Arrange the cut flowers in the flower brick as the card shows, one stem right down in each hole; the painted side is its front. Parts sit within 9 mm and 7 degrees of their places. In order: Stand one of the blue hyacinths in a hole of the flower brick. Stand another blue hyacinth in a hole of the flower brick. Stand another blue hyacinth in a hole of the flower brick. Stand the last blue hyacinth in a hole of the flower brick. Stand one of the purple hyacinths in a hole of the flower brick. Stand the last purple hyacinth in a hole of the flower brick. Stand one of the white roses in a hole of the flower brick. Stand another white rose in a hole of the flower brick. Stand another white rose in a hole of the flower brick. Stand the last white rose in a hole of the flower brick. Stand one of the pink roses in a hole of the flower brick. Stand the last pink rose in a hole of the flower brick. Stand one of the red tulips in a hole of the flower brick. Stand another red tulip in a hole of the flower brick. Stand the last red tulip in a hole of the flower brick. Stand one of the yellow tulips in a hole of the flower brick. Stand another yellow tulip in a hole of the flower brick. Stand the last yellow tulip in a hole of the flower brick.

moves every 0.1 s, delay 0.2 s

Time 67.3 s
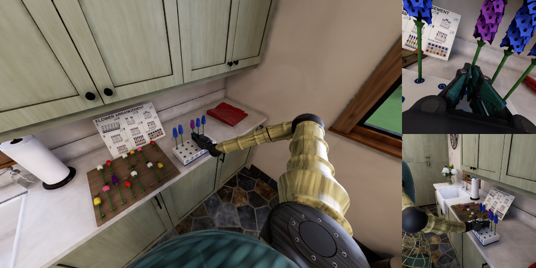C540 R486669439436513576577500564006e617592366

hold
R502500497
R506500491
R508497479499500499500
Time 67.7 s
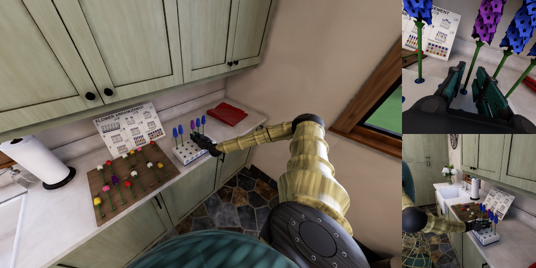C540 R487669439436513576577500564026e618592366

R507491465498500498500
R498486457495500496500
R483485455492500494500
R470488457490500492505
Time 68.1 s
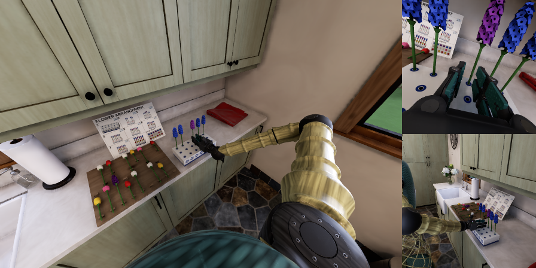C540 R489666426437518576577500564026e624590361

R461493460489500491500
R458498462488500490506
R457500464488500489500
R455501465487500489504
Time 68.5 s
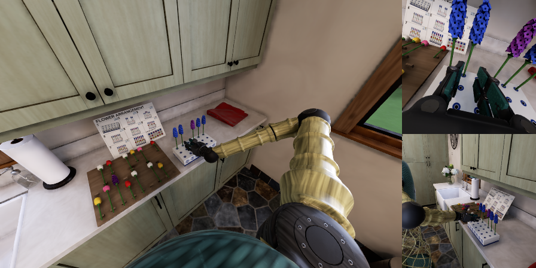C540 R474663408441538571577500564034e615584368

R454503465487500489500
R453504466487500488500
R454504467486500488500
R456505468486500489500
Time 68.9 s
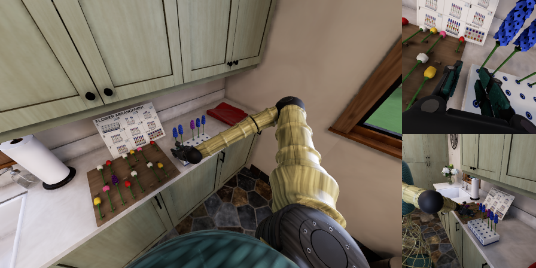C540 R455664393449560562577500564038e590575381

R458505468487500489500e437483514
R458505469487500489503
R458505469486500489500
R459506470486500489500
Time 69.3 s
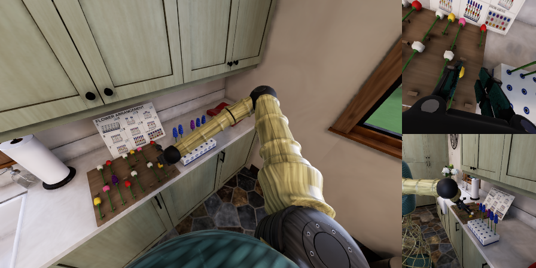C540 R437667379460578548577500564041e561567387

R459506469487500489500
R459506469487500489500
R459506470486500489500e443500495
R460507470486500489500e445506493
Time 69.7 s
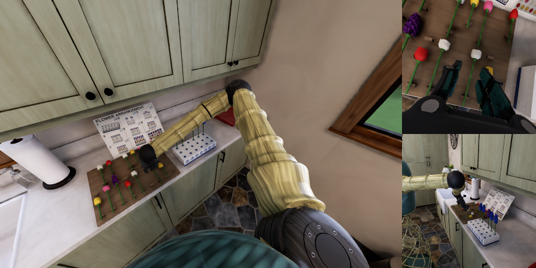C540 R417670364477593528577500564041e533562387

R460508469486500489500e448510492
R460507469486500489500e449514490
R459506470486500489500e450518488
R461507471487500490500
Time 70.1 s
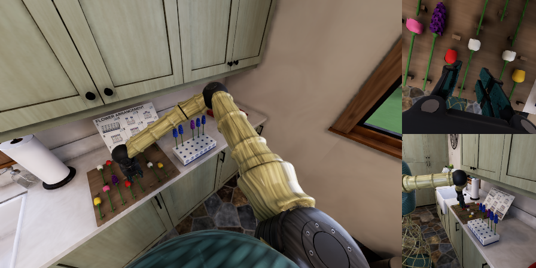C540 R401673352492599511577500564041e510566384

R465507473488500491500
R472505478491500493500
R482503485494500495500
R490501493497500498500
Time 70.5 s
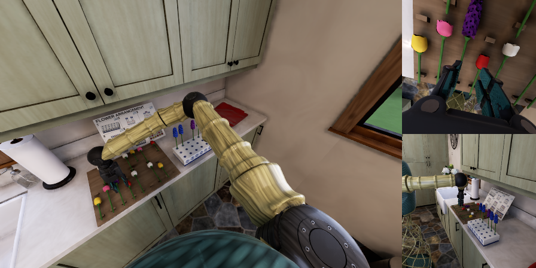C540 R386676341506600493577500564041e491575377

hold
R500500500
R501500500500500500500
hold
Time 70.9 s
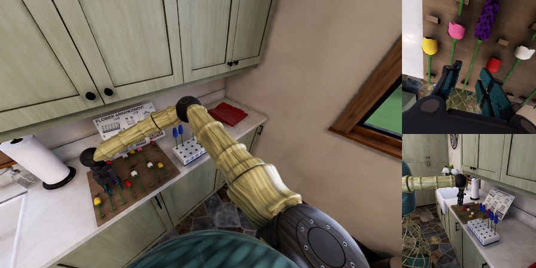C540 R383676339508599490577500564041e487576376

R500504500500500500481
R501511500
R501517501
R501521501
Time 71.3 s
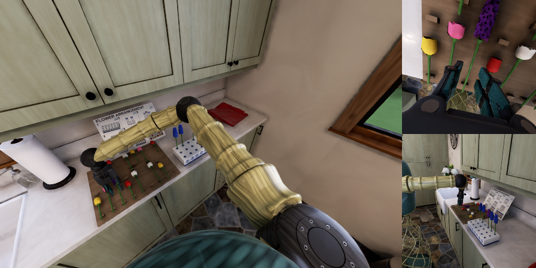C540 R384678339508599490577500564022e487577376

R500519500
R500515499500499500500
R500509499
hold
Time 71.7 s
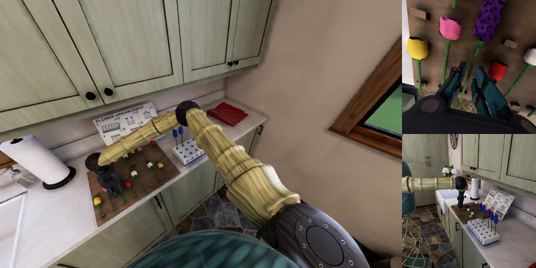C540 R384687339509599490577500564022e486582375

R500500500
R500499500500500500478
hold
hold
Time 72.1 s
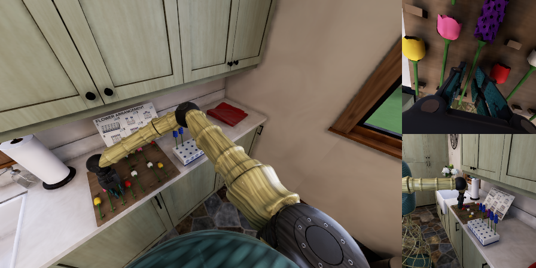C540 R384687339509599490576500565019e486583375

hold
hold
R500497500501500501500
R500492500502500502500
R501480499506500505500
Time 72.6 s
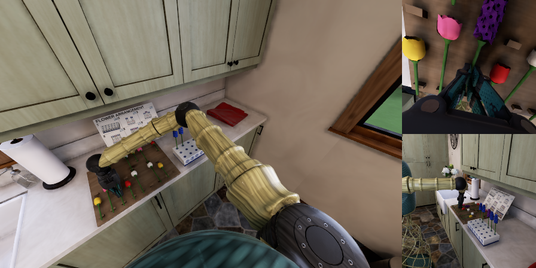C540 R384687339508599490576500565005e486582375

R502469497511500509500e510471504
R503465497513500510500e511466503
R503471497512500510500
R501483498507500506500
